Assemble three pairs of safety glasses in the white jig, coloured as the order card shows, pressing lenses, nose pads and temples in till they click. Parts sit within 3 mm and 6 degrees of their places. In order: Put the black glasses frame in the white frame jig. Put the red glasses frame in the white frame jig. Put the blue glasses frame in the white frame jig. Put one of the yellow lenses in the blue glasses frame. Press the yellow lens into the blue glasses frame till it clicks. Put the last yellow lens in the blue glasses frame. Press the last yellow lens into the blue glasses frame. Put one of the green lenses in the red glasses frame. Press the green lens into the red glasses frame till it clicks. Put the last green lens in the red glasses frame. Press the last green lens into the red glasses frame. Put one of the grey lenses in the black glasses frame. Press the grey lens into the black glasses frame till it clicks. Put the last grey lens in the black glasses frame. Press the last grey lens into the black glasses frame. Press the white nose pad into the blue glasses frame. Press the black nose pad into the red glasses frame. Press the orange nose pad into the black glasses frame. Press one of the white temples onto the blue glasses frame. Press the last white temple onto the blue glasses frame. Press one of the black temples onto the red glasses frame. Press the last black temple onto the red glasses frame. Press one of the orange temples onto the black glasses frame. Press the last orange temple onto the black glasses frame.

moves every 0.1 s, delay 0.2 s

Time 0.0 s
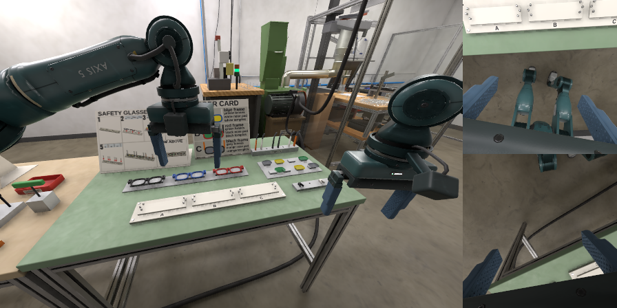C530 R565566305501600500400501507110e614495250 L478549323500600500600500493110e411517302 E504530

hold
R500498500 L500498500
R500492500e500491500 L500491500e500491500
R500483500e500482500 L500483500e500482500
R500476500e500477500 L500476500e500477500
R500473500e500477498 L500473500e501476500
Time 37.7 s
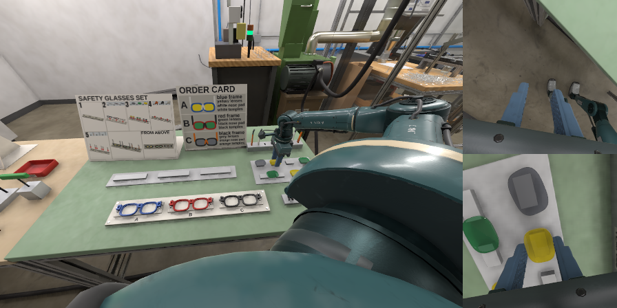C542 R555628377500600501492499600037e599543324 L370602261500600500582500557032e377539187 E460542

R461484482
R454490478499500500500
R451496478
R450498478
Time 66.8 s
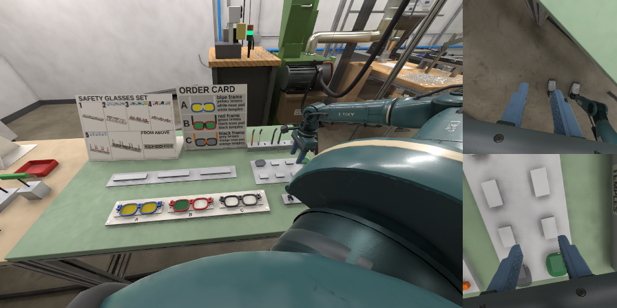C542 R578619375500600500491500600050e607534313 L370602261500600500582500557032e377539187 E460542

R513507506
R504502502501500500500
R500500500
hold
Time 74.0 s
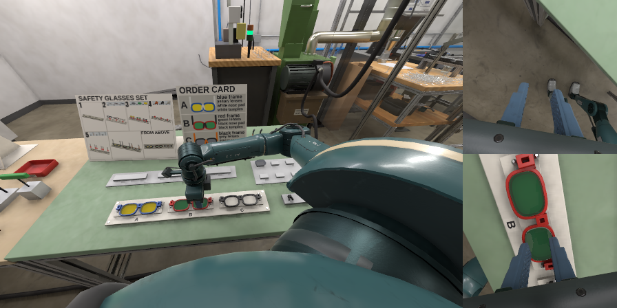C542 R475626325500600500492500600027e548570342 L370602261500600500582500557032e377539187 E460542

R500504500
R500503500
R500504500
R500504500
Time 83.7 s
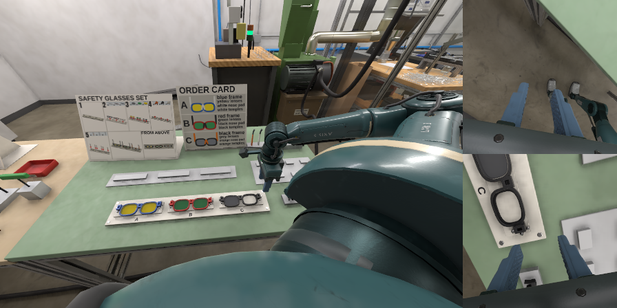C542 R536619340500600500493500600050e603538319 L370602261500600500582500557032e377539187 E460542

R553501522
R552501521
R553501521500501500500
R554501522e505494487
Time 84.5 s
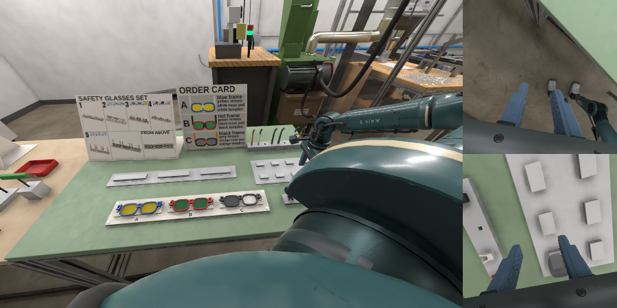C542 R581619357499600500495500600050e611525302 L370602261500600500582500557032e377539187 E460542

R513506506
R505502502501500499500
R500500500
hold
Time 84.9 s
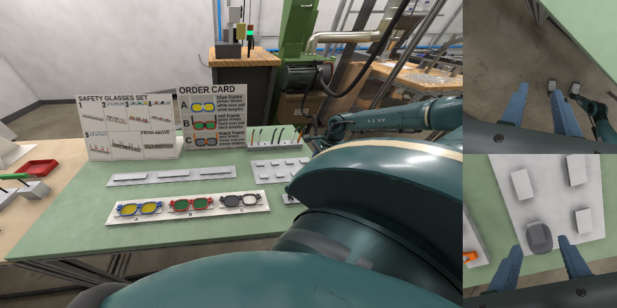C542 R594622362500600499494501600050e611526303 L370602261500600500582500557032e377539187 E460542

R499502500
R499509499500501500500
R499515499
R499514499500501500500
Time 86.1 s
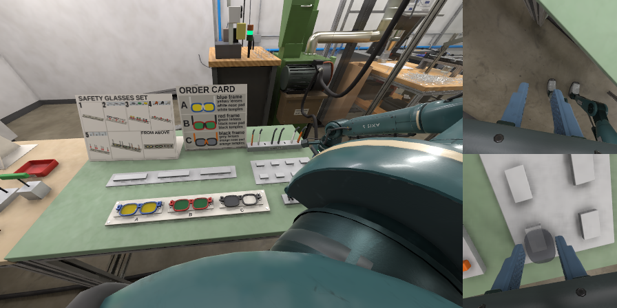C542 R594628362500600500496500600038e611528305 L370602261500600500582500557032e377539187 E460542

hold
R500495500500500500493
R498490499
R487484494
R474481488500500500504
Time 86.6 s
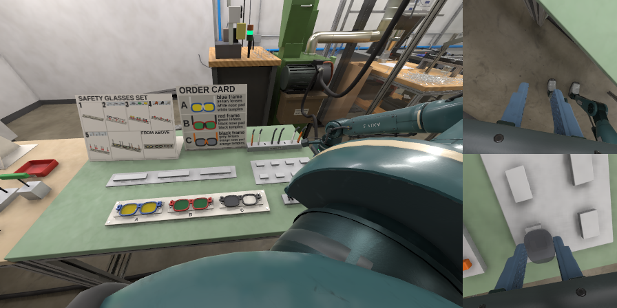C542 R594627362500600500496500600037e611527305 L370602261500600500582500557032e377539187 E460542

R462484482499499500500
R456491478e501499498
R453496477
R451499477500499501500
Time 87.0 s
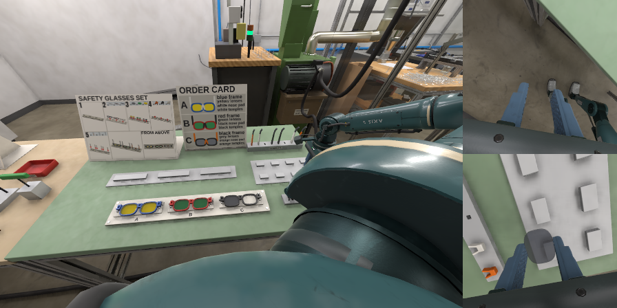C542 R582620357501600500495500600037e611524302 L370602261500600500582500557032e377539187 E460542

R451500477
R451500477499499500500
R451500477499499500500
R451500477
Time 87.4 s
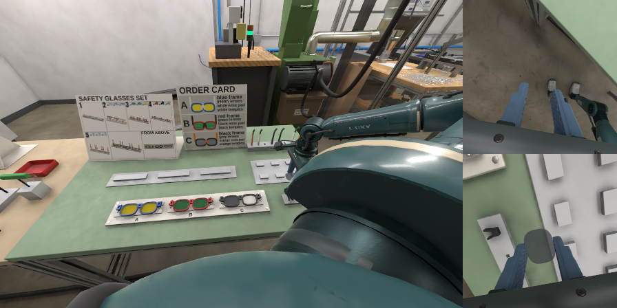C542 R561620348500600500494500600037e610526305 L370602261500600500582500557032e377539187 E460542

R452501477500499500500
R452501477
R452503478500499500500
R454504479
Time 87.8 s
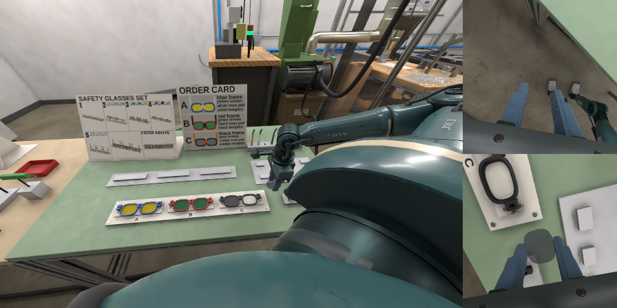C542 R540620338500600500493500600037e606534315 L370602261500600500582500557032e377539187 E460542

R464507483
R475509489
R487507494
hold
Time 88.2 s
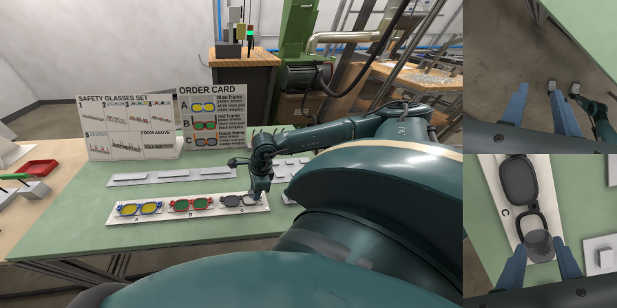C542 R523623331500600500492500600037e596546326 L370602261500600500582500557032e377539187 E460542

hold
hold
hold
R499505499
R497509497
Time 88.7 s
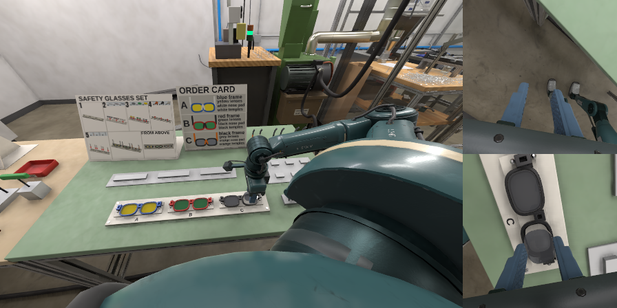C542 R521624330500600500492500600037e593550328 L370602261500600500582500557032e377539187 E460542

R497509498
R499505500
R500503500
R500502500500500500514
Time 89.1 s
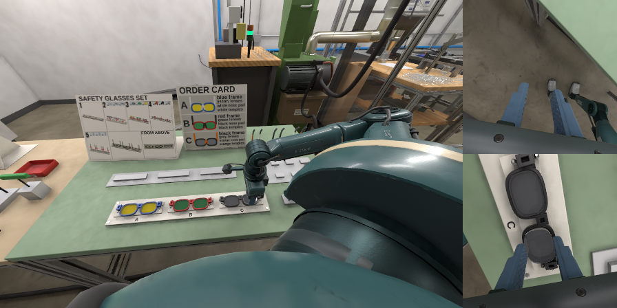C542 R520626329500600500492500600037e592551329 L370602261500600500582500557032e377539187 E460542

R500501500499500500506
hold
hold
R500500500
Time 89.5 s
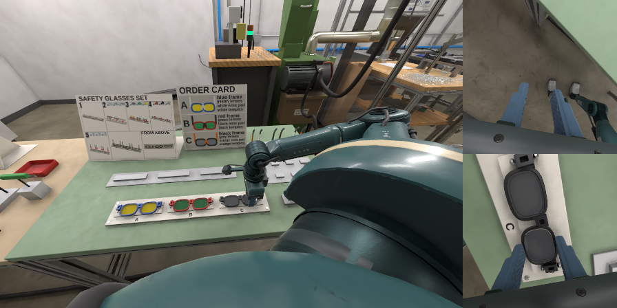C542 R520627329500600500492500600043e592552329 L370602261500600500582500557032e377539187 E460542

R500498500
R500496500500500500484
R500496500
hold
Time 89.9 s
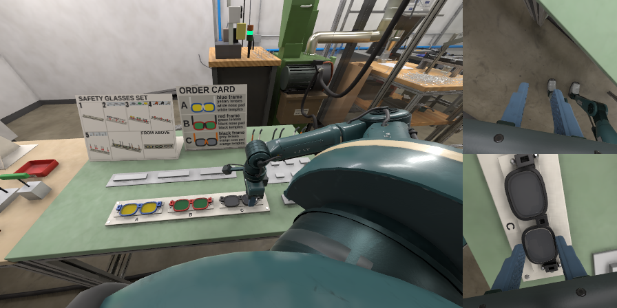C542 R520627329500600500492500600038e592551329 L370602261500600500582500557032e377539187 E460542

hold
hold
R500502500
R500504500
R500504500
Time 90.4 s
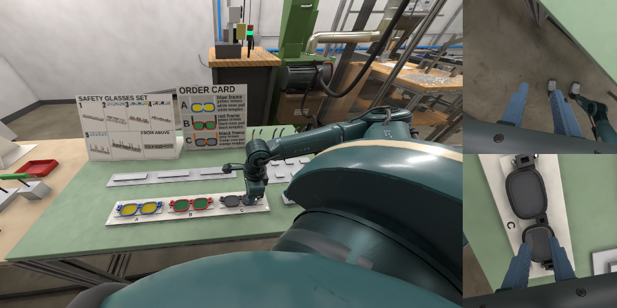C542 R520626329500600500492500600027e592551329 L370602261500600500582500557032e377539187 E460542

R500504500
R500504500
R500504500
hold
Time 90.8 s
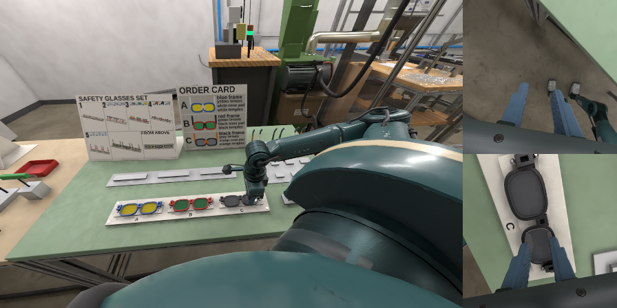C542 R520627329500600500492500600027e592552329 L370602261500600500582500557032e377539187 E460542

hold
R500498500
R502491500
R513484501
R526480501
R539485502501499500500
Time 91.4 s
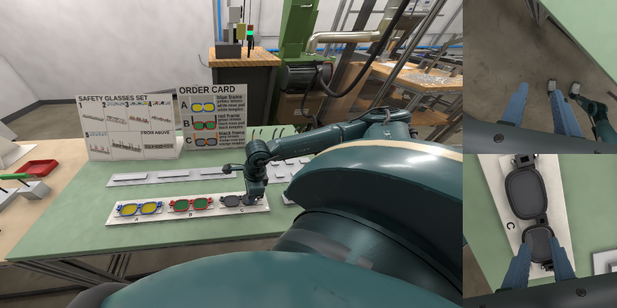C542 R520627329500600500492500600027e592551329 L370602261500600500582500557032e377539187 E460542

R546492502501499500506e532461464
R549497502e528462460
R550499503e523463459
R550500502e518465460
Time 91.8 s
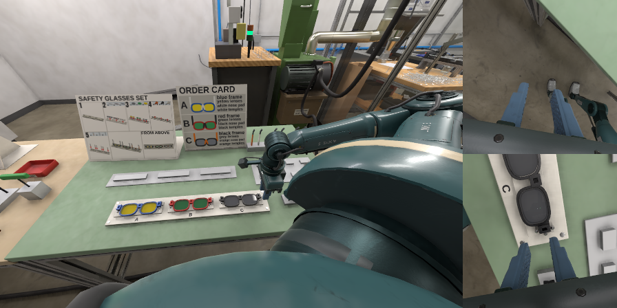C542 R535620330500600500491500600032e603537318 L370602261500600500582500557032e377539187 E460542

R550501503
R549502503500499500500
R550503503
R550504503
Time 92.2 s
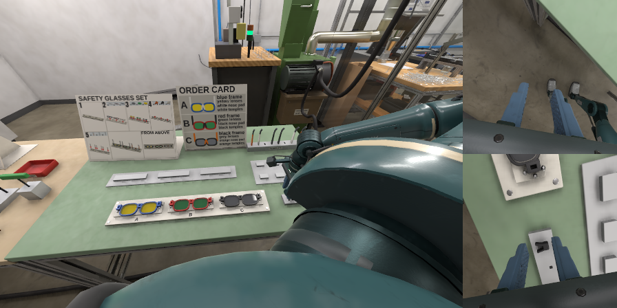C542 R556619331500600500491500600033e611523301 L370602261500600501582500557032e377539187 E460542

R546505503
R537507503500500500500
R525509502
R513507501
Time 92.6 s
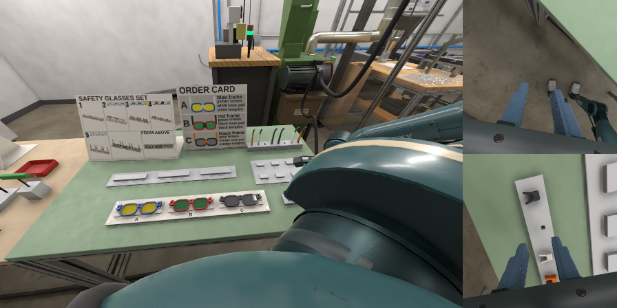C542 R575620331500600500490500600033e612514291 L370602261500600500582500557032e377539187 E460542

hold
hold
hold
R500507501500502500500e502506502
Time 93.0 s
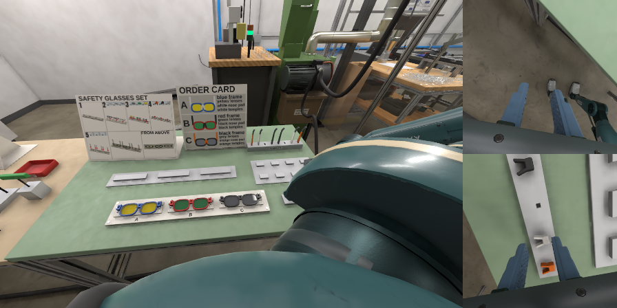C542 R584623331500600500490500599033e612513290 L370602261500600500582500557032e377539187 E460542

R500513502500503500500
R500514502
R500510501
R500506500
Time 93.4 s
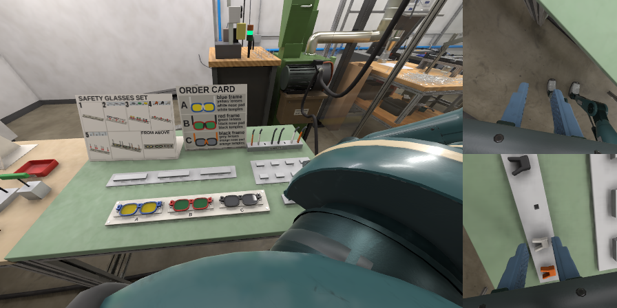C542 R584626332500600500492500600033e613515291 L370602261500600500582500557032e377539187 E460542

R500503500
hold
hold
R500500500500500500481
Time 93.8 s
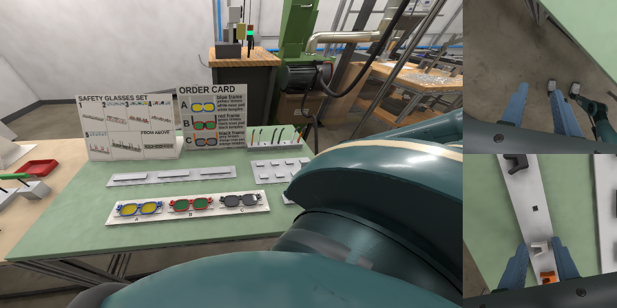C542 R584629332500600500492500600033e613517293 L370602261500600500582500557032e377539187 E460542

hold
hold
hold
hold
hold
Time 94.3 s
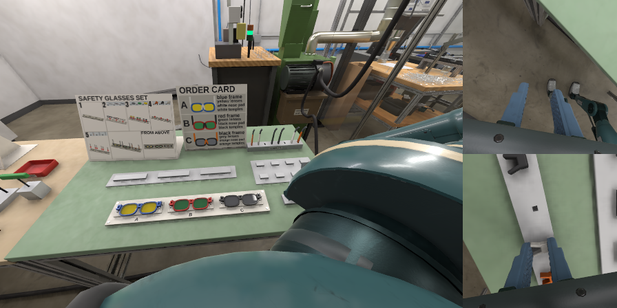C542 R584629332500600500492500600021e613517293 L370602261500600500582500557032e377539187 E460542

hold
R500500500500500500490
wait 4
R500494500
R498488499
R487482498
R472479497
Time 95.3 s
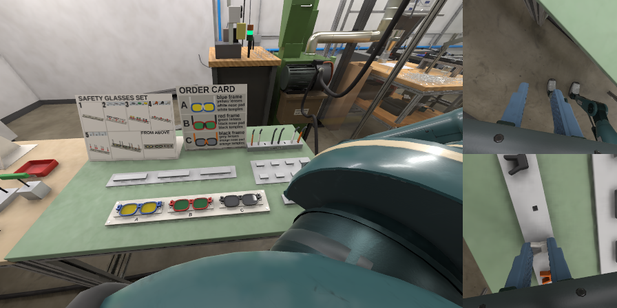C542 R584627332500600500493500600021e613516293 L370602261500600500582500557032e377539187 E460542

R459483497
R450490495
R446496495e498523527
R446498495
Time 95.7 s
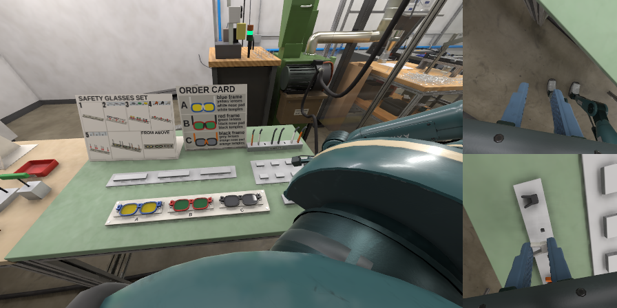C542 R571620331500600500493500600021e612515292 L370602261500600500582500557032e377539187 E460542

R445499496
R446499495
R447499495499500500500
R446500495
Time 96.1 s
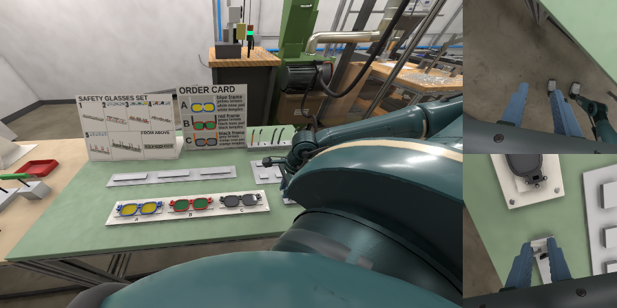C542 R547619330500600500493500600021e610526306 L370602261500600500582500557032e377539187 E460542

R446500496
R446499496
R445499496
R445500496
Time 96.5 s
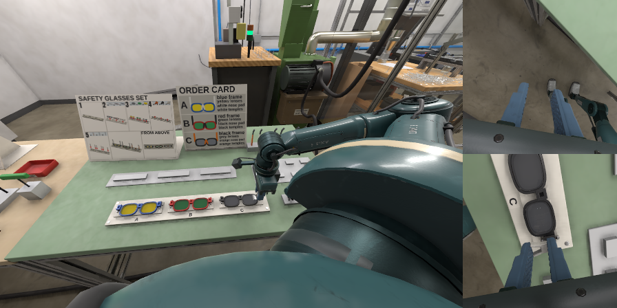C542 R525619328500600500493500600021e599543323 L370602261500600500582500557032e377539187 E460542

R446500496
R446500496e444525522
R446499496
R445499496
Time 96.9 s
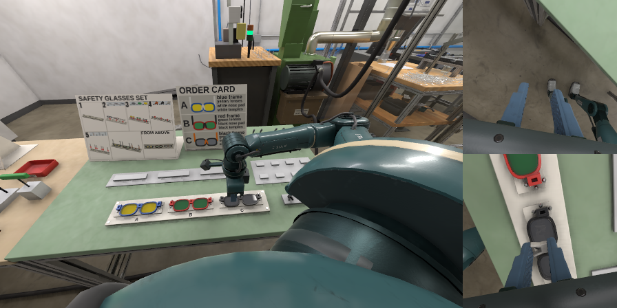C542 R502619326500600500493500600021e578559337 L370602261500600500582500557032e377539187 E460542

R446500496
R445499496
R445499496
R445499495
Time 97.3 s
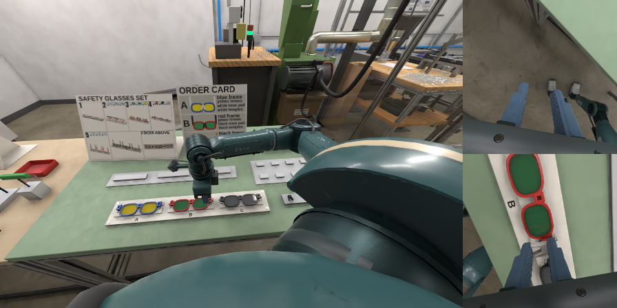C542 R478620325500600500493500600021e554567342 L370602261500600500582500557032e377539187 E460542

R446500495
R446500496500499501500
R445500496
R446501496
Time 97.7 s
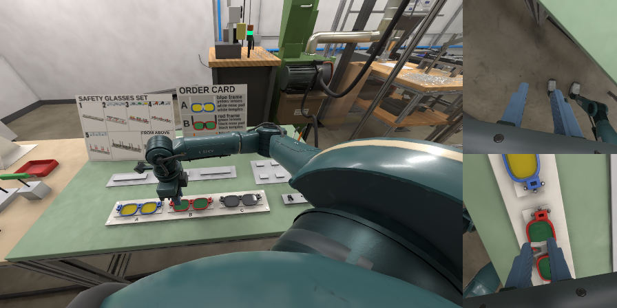C542 R455620323500600500493500600021e530570341 L370602261500600500582500557032e377539187 E460542

R446502496
R448504497
R458507498
R471509499
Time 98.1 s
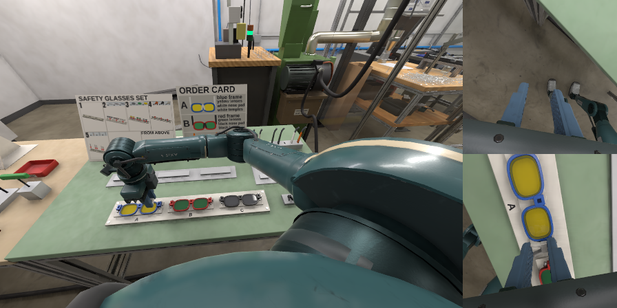C542 R433620322500600499492501600021e509568335 L370602261500600500582500557032e377539187 E460542

R486507500
hold
hold
hold
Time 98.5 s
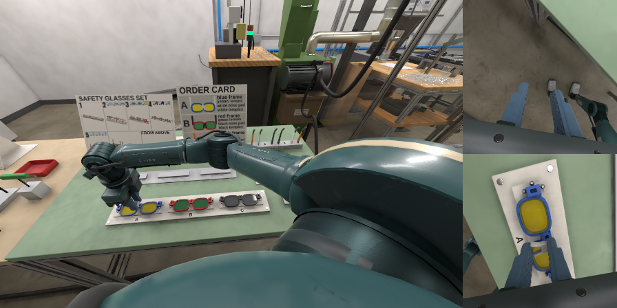C542 R422623321500600500492500600021e497567328 L370602261500600500582500557032e377539187 E460542

R498505502
R497508504
R498508503
hold
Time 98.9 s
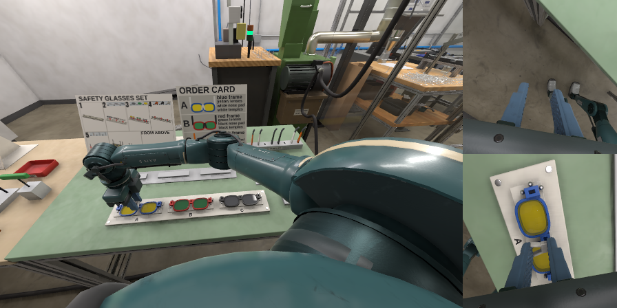C542 R422624322500600500492500600021e497567327 L370602261500600500582500557032e377539187 E460542

R500503500
R500504500
R500505500
R500504500
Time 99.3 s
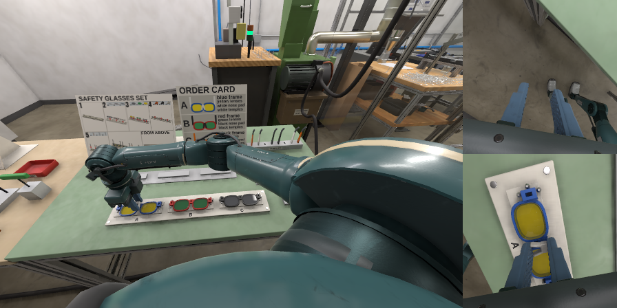C542 R422626322500600500492500600021e496568327 L370602261500600500582500557032e377539187 E460542

R500506500
R500506500
hold
hold
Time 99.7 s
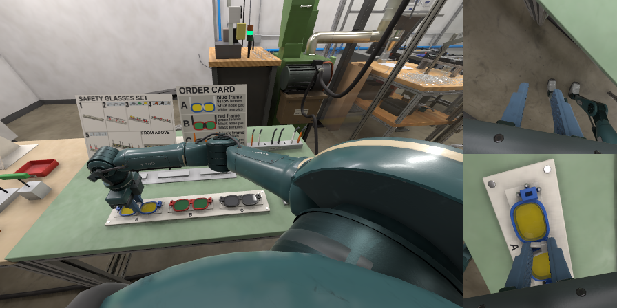C542 R422627322500600500492500600021e496568327 L370602261500600500582500557032e377539187 E460542

R500502500
R500501500500500499515
R500501500500500499509
hold
hold
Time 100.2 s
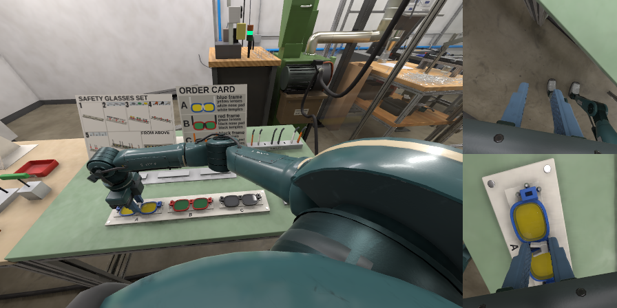C542 R422628322500600500492500600029e496568326 L370602261500600500582500557032e377539187 E460542

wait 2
R500492500
R502485501
R515481502
R531482502
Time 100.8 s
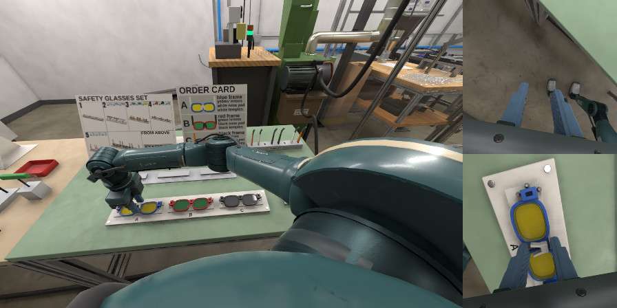C542 R422627322500600500492500600030e496568326 L370602261500600500582500557032e377539187 E460542

R544487503
R551493504
R555498504
R556500503499500500503
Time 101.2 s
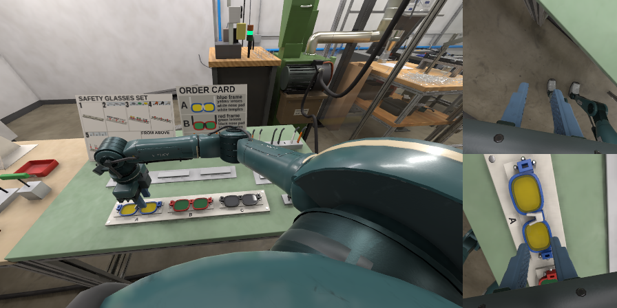C542 R433619323500600500492500600030e507567334 L370602261500600500582500557032e377539187 E460542

R556501503
R555502504500500499500
R555502504
R554501503500499499500
